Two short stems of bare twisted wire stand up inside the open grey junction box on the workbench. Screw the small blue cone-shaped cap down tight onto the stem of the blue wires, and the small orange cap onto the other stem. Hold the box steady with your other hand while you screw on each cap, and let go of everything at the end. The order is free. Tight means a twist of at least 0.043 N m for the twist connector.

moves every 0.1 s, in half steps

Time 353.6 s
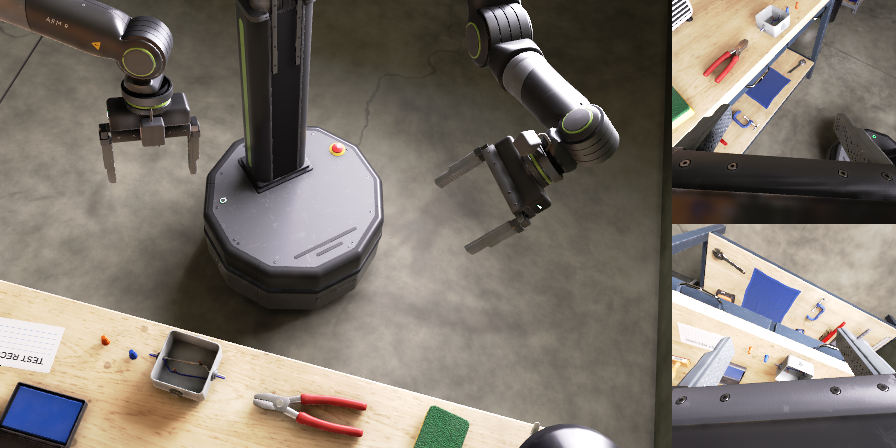C561 R446737406495596472596513526110e383656438 L558727385426562476472504596110e583716467

R500498504 L501498503
R498500496499508497500
R495502485501518494500
R495506471503534488500
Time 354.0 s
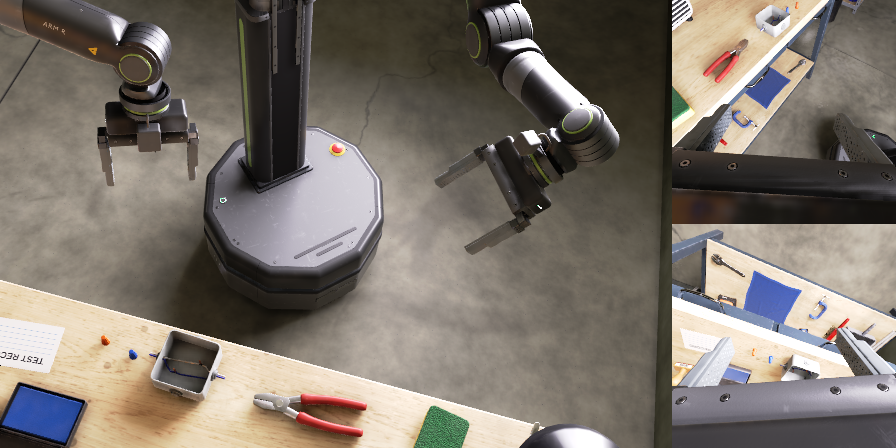C561 R445737403495596473598510517110e383658438 L558727385426562476472504596110e583715466

R492512455504552482500
R490516447505560477500
R491516445507562474500 L500498504
R493516446510562473500
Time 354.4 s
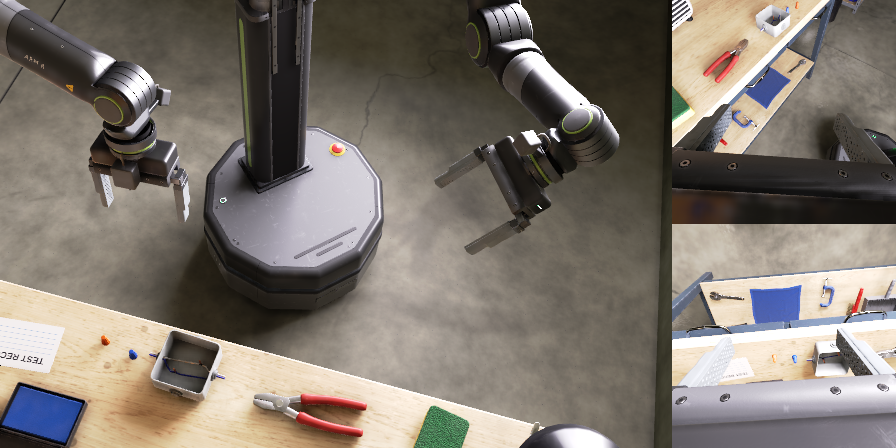C561 R444741391502598480595492471110e382667439 L558727385426562476472504596110e583715467

R495516447511560471500
R495514447511558467500
R495514447512558465500
R496514446514556466500
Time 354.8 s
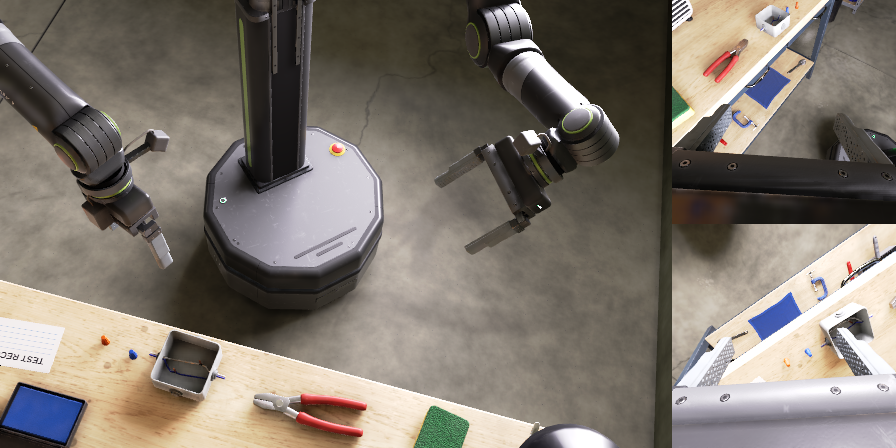C561 R443745378519597485569476431110e383675439 L558727385426562476472504596110e583716467

R498514447515554465500
R499512445516554463500
R499512445517554461500
R499512445520552460500
